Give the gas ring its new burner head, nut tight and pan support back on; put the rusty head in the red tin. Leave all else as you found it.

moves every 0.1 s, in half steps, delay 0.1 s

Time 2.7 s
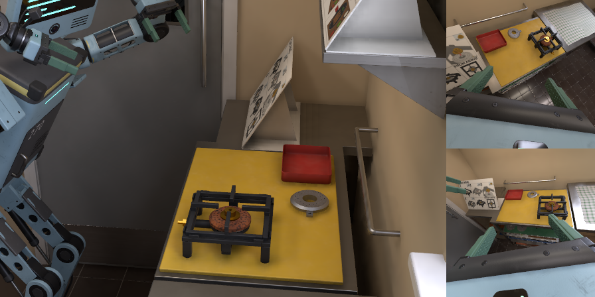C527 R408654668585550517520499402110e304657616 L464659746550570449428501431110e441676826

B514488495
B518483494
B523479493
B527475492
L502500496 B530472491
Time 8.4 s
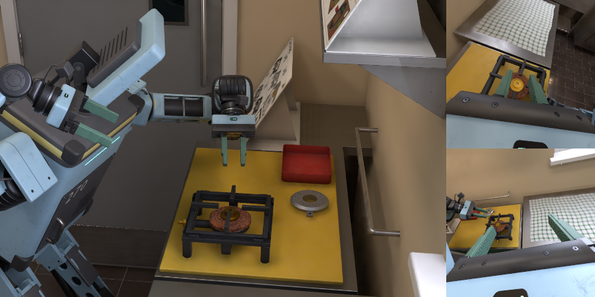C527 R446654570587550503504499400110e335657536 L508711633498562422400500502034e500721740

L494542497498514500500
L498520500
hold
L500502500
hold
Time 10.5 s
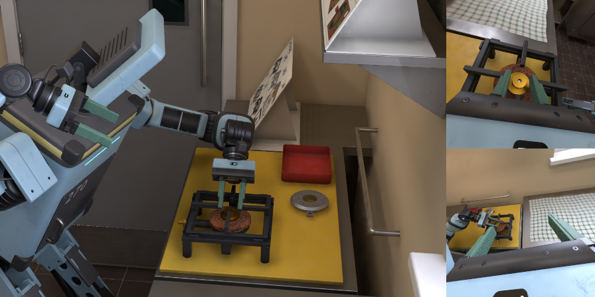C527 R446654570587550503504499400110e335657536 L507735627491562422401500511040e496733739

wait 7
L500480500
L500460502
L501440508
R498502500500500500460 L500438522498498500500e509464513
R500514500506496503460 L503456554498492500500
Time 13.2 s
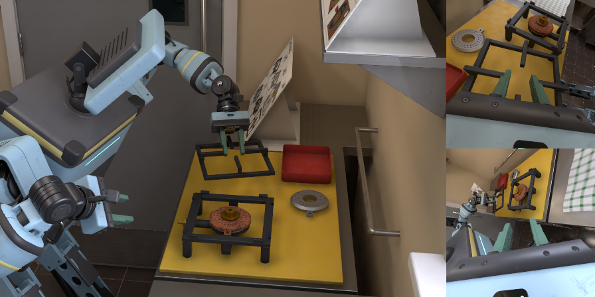C527 R451701566551552569528566430038e362718513 L510736697512562422401500484040e447683789

R498516498506496503500 L498518502
R498504500502498502500 L498502500
hold
hold
hold
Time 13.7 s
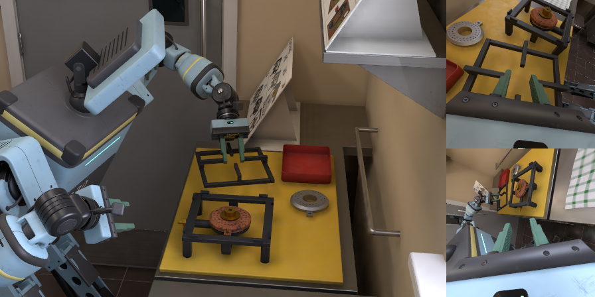C527 R451703566548550572528569433038e363720513 L510739697512562423401500484040e448684788

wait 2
R511506513496502504500 L498508500
R524512524491504507500e521464490 L498522500
R529514531491506511500e547486490 L498528502
R533514535491508511500e573506494 L500524502
R533516537489508513500 L498522502
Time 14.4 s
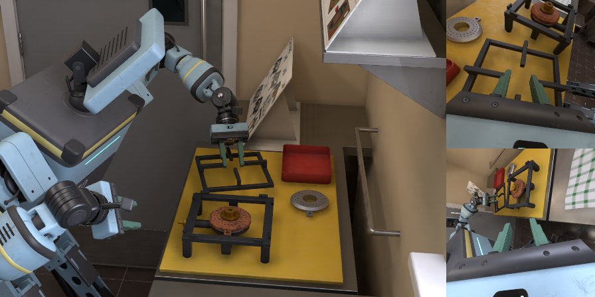C527 R456706572547558567521566428038e372717511 L510744697512562423401500484040e450686788

R542518546485508517500 L498518502
R553524559480510520500 L498518502
R562528568478512522500 L500518500
R562528568478514524500 L500516500
R560528567478514524500 L498508502
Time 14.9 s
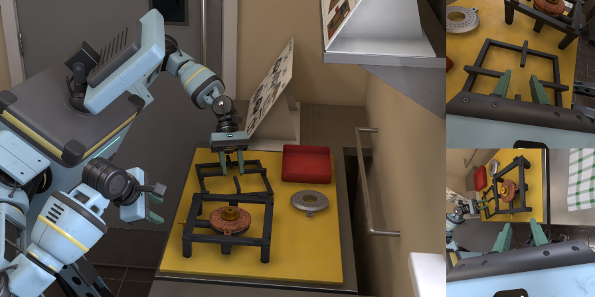C527 R470712587540576551503555416038e408716516 L510751697512562422401500484040e451688788

R560528567478512524500 L498504502500500500490
R562528570478512524500 L498504502500500500490
R562528570478512522500 L498504502500500500490
R560528567478512522500 L498492502
R560526567478512524500e583446581 L498476502
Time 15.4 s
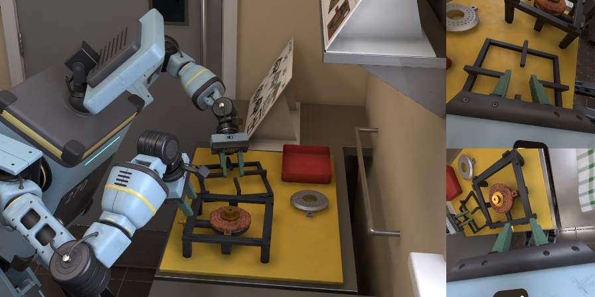C527 R486720605526592529482534408038e439708536 L510751697512562422401500484040e451688788

R558524569478512524500e575436589 L497454506
R558524569480512524500e566436596 L497440508500500500504
R555524565480512522500e554438597 L499436516
R549522556482512519500e544448596 L498438526
R538516545487508515500e533470585 L496450526
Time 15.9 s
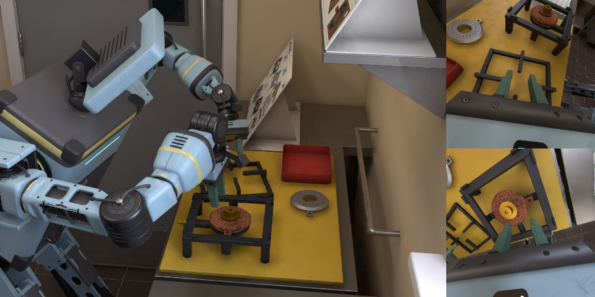C527 R502727622507600506466508406038e456692562 L510737700513562422401500484034e444681789

R527510532491506511500 L496466520
R517504517 L499482510
R507504507
L500498500
R500500500
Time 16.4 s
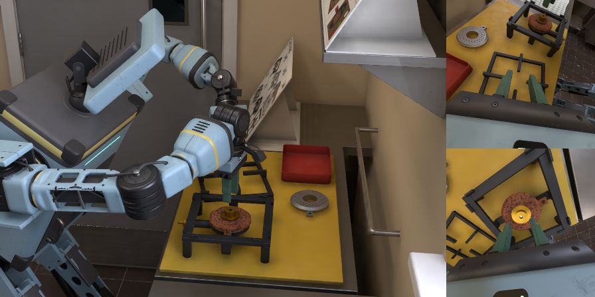C527 R507729628500600500463500407038e459690571 L509731703512562422401500484034e441679789

R500498500500500500500
hold
R500500500
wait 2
R500500500500538500511
R500502500500576502500
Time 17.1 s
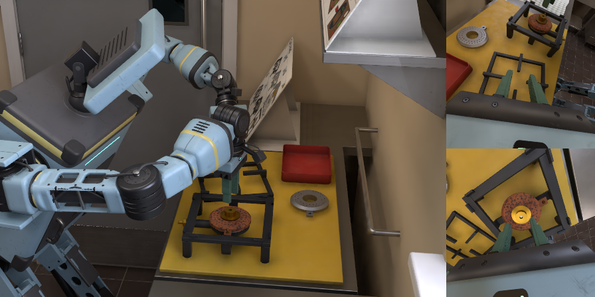C527 R507729628500600500460500409038e459690571 L509731703512562422401500484034e441679789

R500518500502590502500
R498534498500590500500
R498540496500590500500
R500538498500592500500
R500536500502592502500
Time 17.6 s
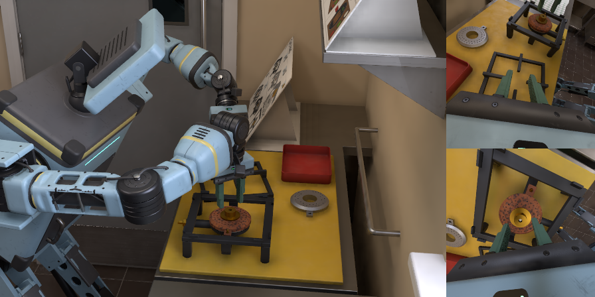C527 R507736628501600500405501469049e458694569 L509731703512562422401500484034e441679789

R500530500500584502460
R500516500500552500460
R500506502500520500460
hold
hold
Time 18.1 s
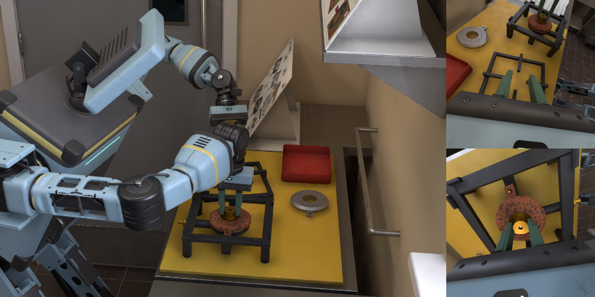C527 R507741628500600500402500519029e459696569 L509730703512562422401500484034e441679789

hold
R498500500500452500500
R498500500500404500500
R498500500500386498500
R498500500500386498500
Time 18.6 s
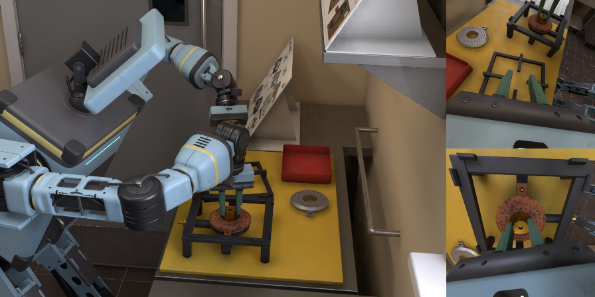C527 R507741628500600500407500464029e459696569 L509731703512562422401500484034e441679789

R498500500500384498500
R498500500500384498500
R498500500500384498500
R498500500500386498500
R498500500500386498500
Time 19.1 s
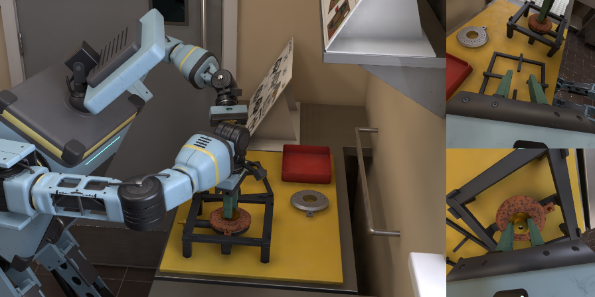C527 R507741628500600500487500401029e459696569 L509731703512562422401500484034e441679789

R498500500500384498500
R498500500500384500500
R498500498500384500500
R498500498500384500500
R498500498500386498500
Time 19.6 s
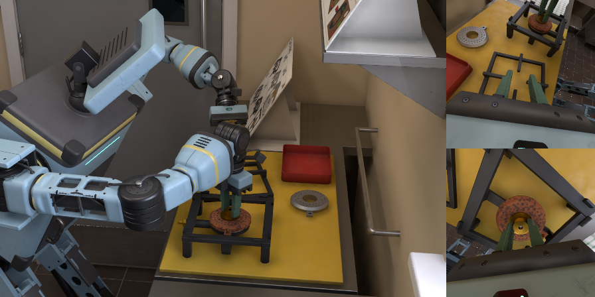C527 R507741628500600500581501441029e459696569 L509731703512562422401500484034e441679789

R498500498500386498500
R498498498498384498500
R498498498498384498500
R498498498498386498500
R498498498500386498500
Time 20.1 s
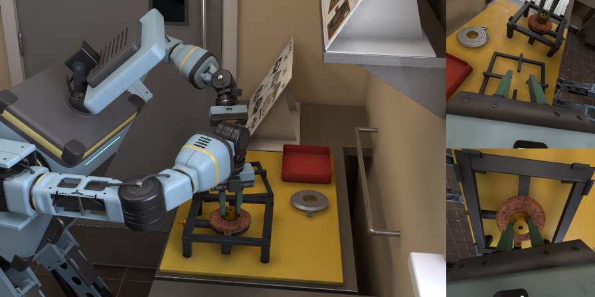C527 R507741628499600500591501542029e459696569 L509731703512562422401500484034e441679789

R500498498500384498500
R500498498500384498500
R500498498500386498500
R500498498500386498500
R500498498500386498500
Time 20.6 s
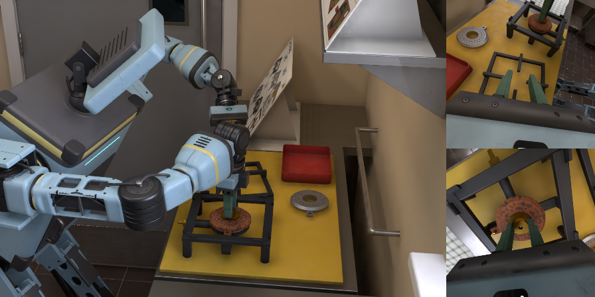C527 R507741628499600499506501600029e459696570 L509731703512562422401500484034e441679789

R500498498500390498500
R500498500500424498500
hold
R500498500500494500500
hold
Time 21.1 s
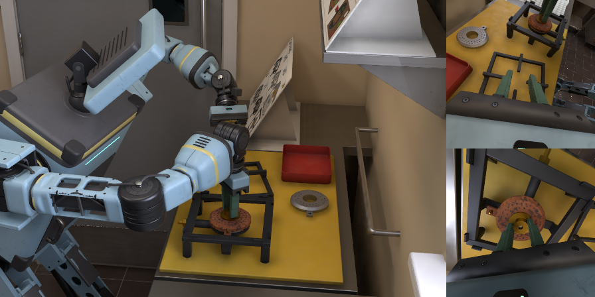C527 R507741628500600500453500588029e459696569 L509731703512562422401500484034e441679789

hold
R500496500500500500520
R500496500500508500500
R500498500500550500500
R500500500500594500500
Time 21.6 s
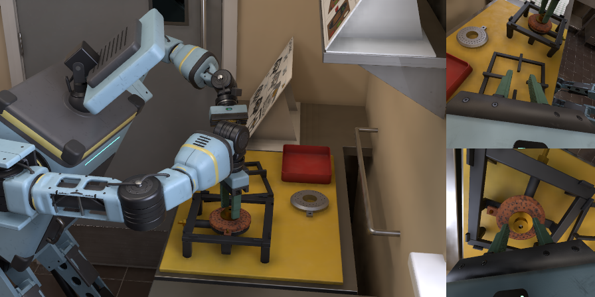C527 R507740628500600500467500594049e459696569 L509731703512562422401500484034e441679789

R500500500502614500500
R498500500502618500500
R498502500500618502500
R500502500500618502500
R500500500502620502500
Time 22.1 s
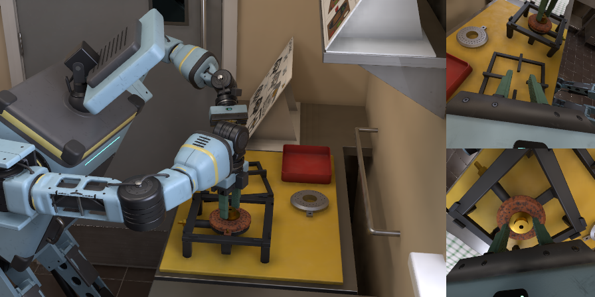C527 R507740628500600499568500573049e459696569 L509731703512562422401500484034e441679789

R500500500502620500500
R500500500500618500500
R500500500500618502500
R500500500500620502500
R500500500500620500500
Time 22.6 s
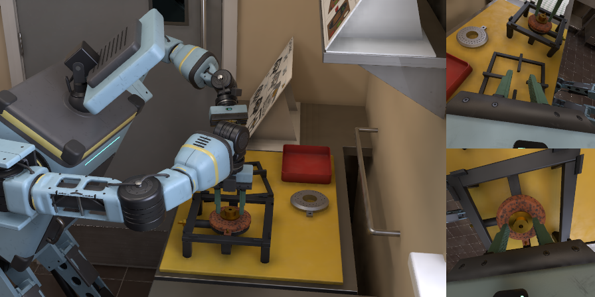C527 R507740628500600500596500471049e459696569 L509731703512562422401500484034e441679789

R500500500500618500500
R500500500500618500500
R500500500502618502500
R500500500502618502500
R500502500500620500500
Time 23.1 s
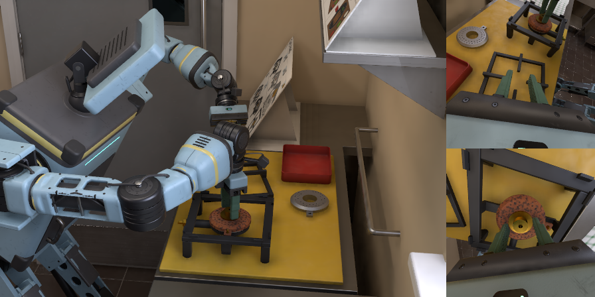C527 R507740628500600501516501401049e458696569 L509731703512562422401500484034e441679789

R500502500500620500500
R500500500500618502500
R500500500500618502500
R500500500500618502500
R500500500500618500500
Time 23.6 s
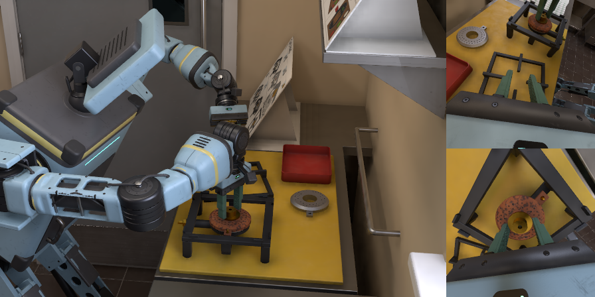C527 R507740628500600500419500441049e459696569 L509731703512562422401500484034e441679789

R500500500500620500500e500492500
R500500500500612502460
R500500500502570502460
R500502500500516500460
R500502500500456500500
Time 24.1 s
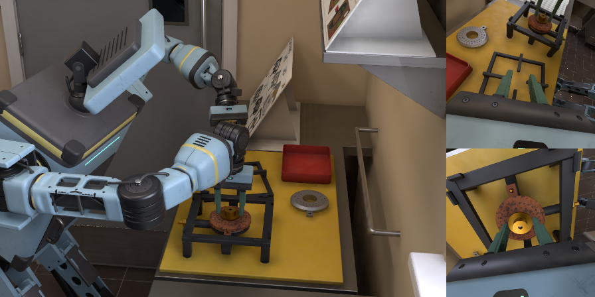C527 R507741628500600500401500511048e458695569 L509731703512562422401500484034e441679789

R500500500500410498460
R500500500500390498467
R498500500498386498500
R498500500498384498500
R498500500500384498500
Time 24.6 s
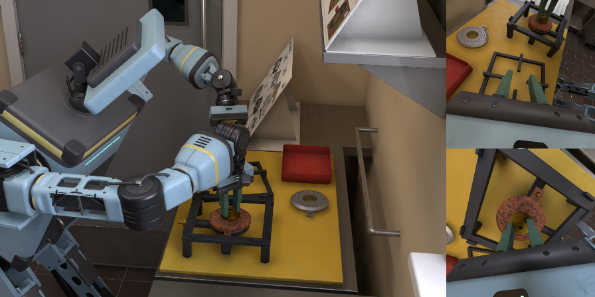C527 R507741628500600500434500425027e459696569 L509731703512562422401500484034e441679789

R498500500500386498500
R498500500500386498500
R498500500500386498500
R496500500500386498500
R496500500500384498500
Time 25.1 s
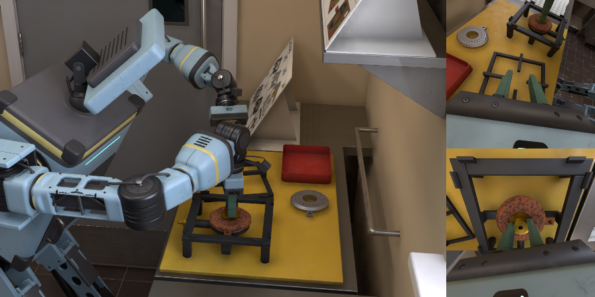C527 R507741628500600500533500406027e459696569 L509731703512562422401500484034e441679789

R496500498500384498500
R496498498500386500500
R498498498500386500500
R498498498498386498500
R498498498498386498500
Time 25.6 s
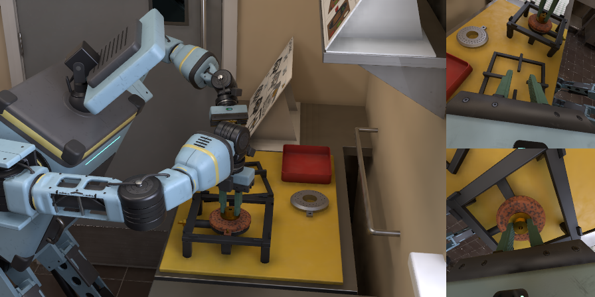C527 R507740628500600500599500484027e459696569 L509731703512562422401500484034e441679789

R498498498498384498500
R498498498500384498500
R498498498500386498500
R500498498500386498500
R500498498500386498500
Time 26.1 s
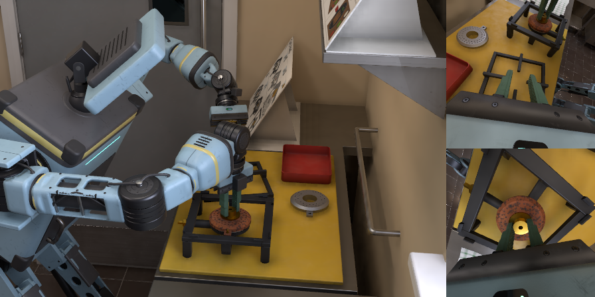C527 R507740628499600500561501579027e459696570 L509731703512562422401500484034e441679789

R500498498500386496500
R500498498500386496500
R500498498500386498500
R500498498500388498500
R500498500500424498500
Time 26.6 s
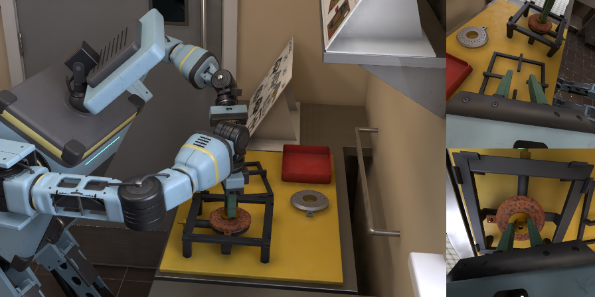C527 R507740628500600500461500592027e459696569 L509731703512562422401500484034e441679789

R500498500500470498500
hold
hold
R500496500500500500522
R500496500500508500500
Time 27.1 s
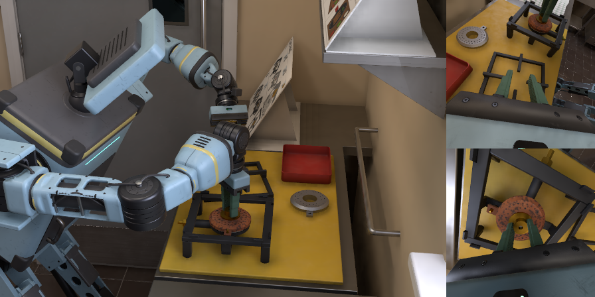C527 R507740628500600500449500586037e459696569 L509731703512562422401500484034e441679789

R500498500500546498500
R500500500500590500500
R500500500502610500500
R500500500502614500500
R500502500500614502500
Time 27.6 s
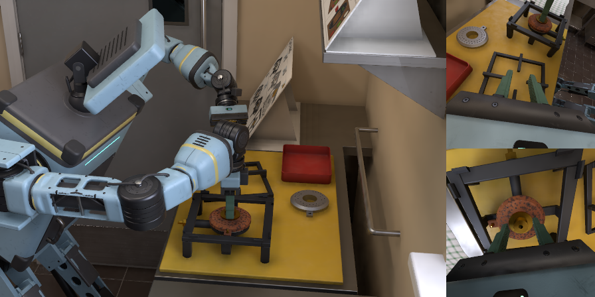C527 R507740628500600500523500597049e458696569 L509731703512562422401500484034e441679789

R500502500500614502500
R500500500500614500500
R500500500500614500500
R500500500502614500500
R500500500502614502500
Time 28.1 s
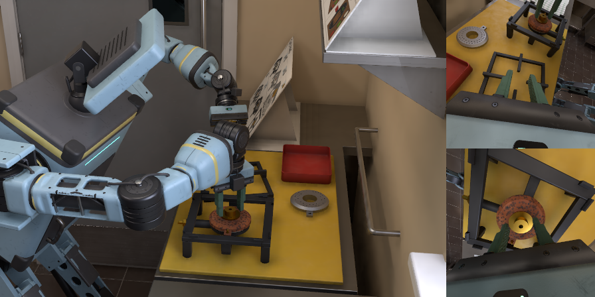C527 R507740628500600500596500527049e459696569 L509731703512562422401500484034e441679789

R500500500500614502500
R500500502500614500500
R500500500500614500500
R500500498500614500500
R500500500500614502500
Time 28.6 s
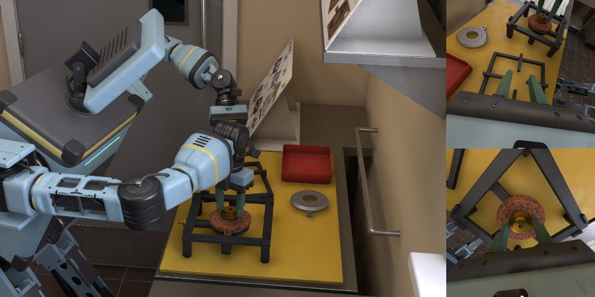C527 R507740628500600500570500428049e459696569 L509731703512562422401500484034e441679789

R500500500502614502500
R500500500500614500500
R500500500500614500500
R500500502500614500500
R500500500500614502500
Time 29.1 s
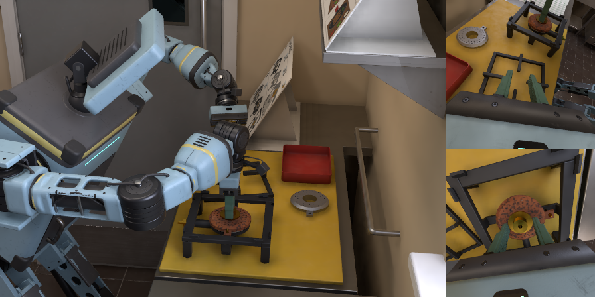C527 R507740628500600500471500404049e458696569 L509731703512562422401500484034e441679789

R500500500500614502500
R500500500500614500500
R500502500500614500500
R500500500502614500500
R500500500502610502460e500492500
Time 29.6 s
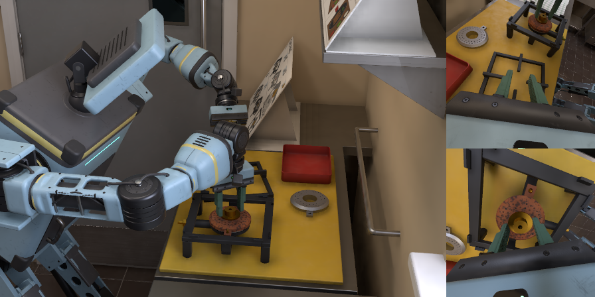C527 R507740628501600500402501479049e458696569 L509731703512562422401500484034e441679789

R500502500500576502460
R500502500500528500460
R500502500500468500468
R498502500500416500500
R498500500500390498500
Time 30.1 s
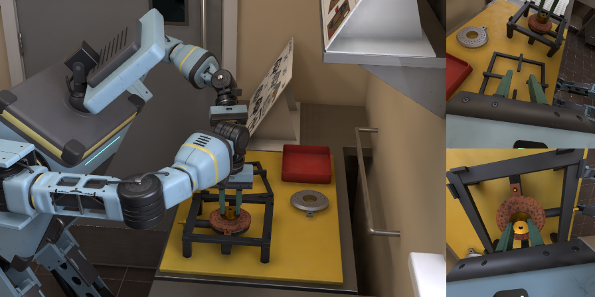C527 R507740628500600500401500484028e458695569 L509731703512562422401500484034e441679789

R498500500500386498500
R498500500498386500500
R498500500498384500500
R500500500500384498500
R498500500500386498500
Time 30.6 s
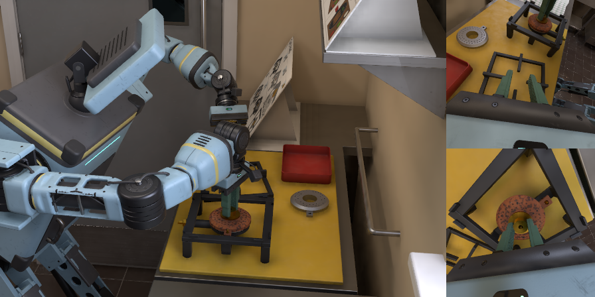C527 R507740628500600500467500406027e459695569 L509731703512562422401500484034e441679789

R498500498500386498500
R498500500500386498500
R500500500500386498500
R500500500500386498500
R498500500500384498500
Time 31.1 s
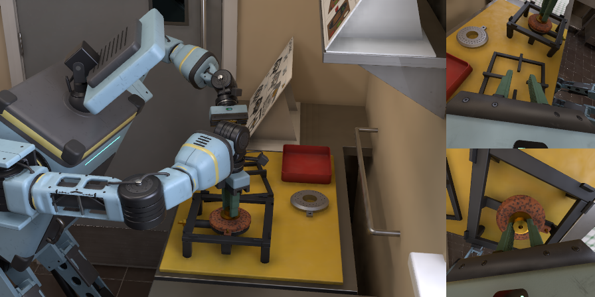C527 R507740628500600500567500425027e459695569 L509731703512562422401500484034e441679789

R498500500500384498500
R498500500500386498500
R498500500500386498500
R498500500500386498500
R498500500500386498500
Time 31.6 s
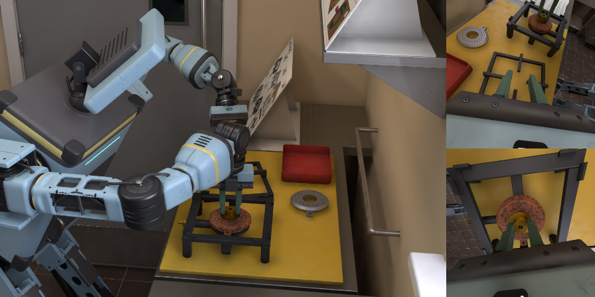C527 R507740628499600500597501523027e459696569 L509731703512562422401500484034e441679789

R498500500500386498500
R498498500500386498500
R498498500500386498500
R498498500500386498500
R498498500500386498500
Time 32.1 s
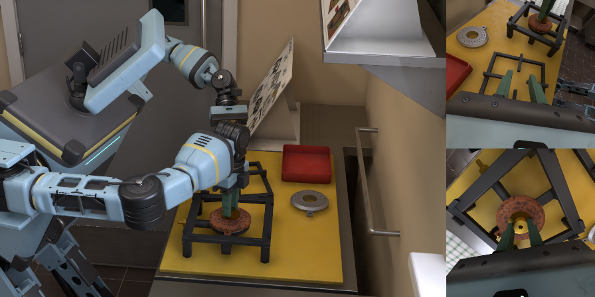C527 R507740628500600499527501596027e459696570 L509731703512562422401500484034e441679789

R498498500500384498500
R498498500500386498500
R498498498500416498500
R498498498500460500500
R498498498500490500500
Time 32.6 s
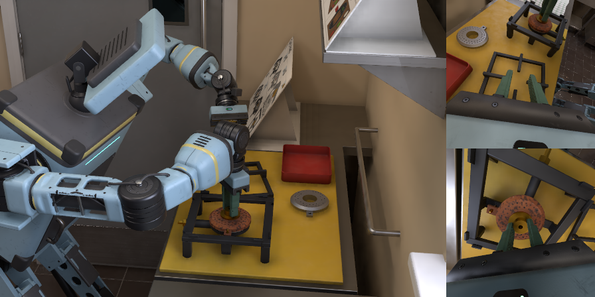C527 R507740628500600500449500586027e459696569 L509731703512562422401500484034e441679789

hold
R498498498500502500522
hold
R498496500
R500498500500530500500
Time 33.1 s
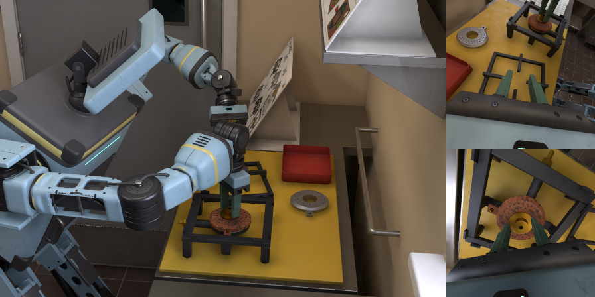C527 R507740628500600500449500586049e458696569 L509730703512562422401500484034e441679789

R500500500500576500500
R500500500502606500500
R500500500502614500500
R500500500500614502500
R500500500500614502500
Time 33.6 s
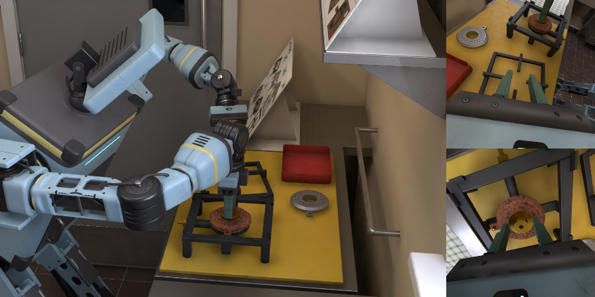C527 R507740628500600500535500594049e459696569 L509731703512562422401500484034e441679789

R500500500500614500500
R500500500502614500500
R500500500502614500500
R500500500500614502500
R500502500500614502500
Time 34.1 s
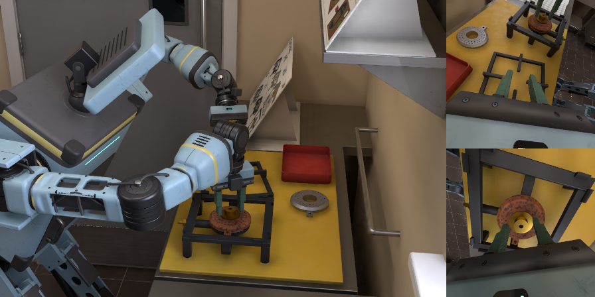C527 R507740628500600500599500514049e459696569 L509731703512562422401500484034e441679789

R500500500500614500500
R500500500500614500500
R500500500502614500500
R500500500502614500500
R500500500500614502500
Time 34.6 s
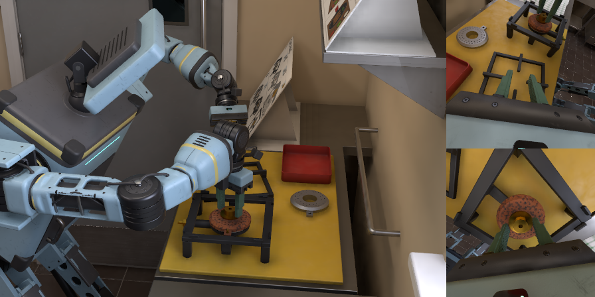C527 R507740628500600500560500420049e458696569 L509731703512562422401500484034e441679789

R500500500500614502500
R500500502500614502500
R500500500500614500500
R500500500500614500500
R500500500500614500500
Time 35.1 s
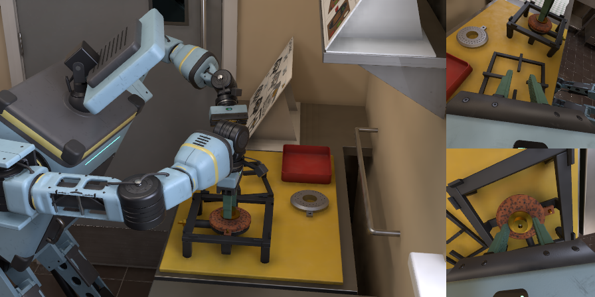C527 R507740628500600500459500409049e458695569 L509731703512562422401500484034e441679789

R500500500500614502500
R500500500502614502500
R500500500502614500500e498492496
R500502500500614500500
R500500500500594502460
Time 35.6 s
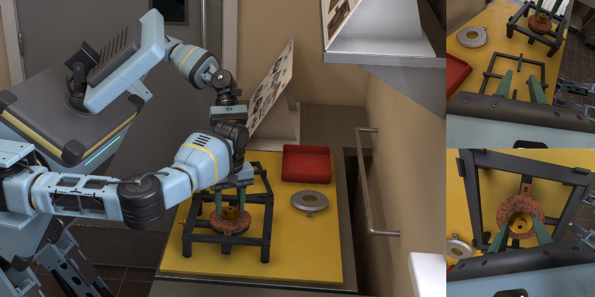C527 R507740628501600500400501492049e458694569 L509731703512562422401500484034e441679789

R500502500500548502460
R500502500500492500460
R500502500500436500468
R498500500500398500500
R498500500500386498500
